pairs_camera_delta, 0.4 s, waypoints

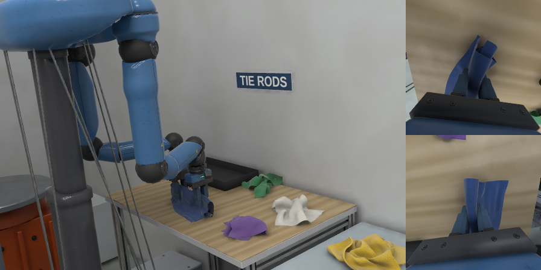R -3 256 1804, 13 96 24, -79 24 -56, 21. L -86 242 1914, 13 96 24, 79 -24 56, 25. Base. Camera 1544, -9 -97 -22

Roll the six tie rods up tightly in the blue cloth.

R: position x=+8 y=-22 z=+3 rotation rx=+2.7 ry=+0.5 rz=-3.4 grip=-8 | L: position x=+9 y=-24 z=+2 rotation rx=+2.2 ry=+0.6 rz=-3.5 grip=-6
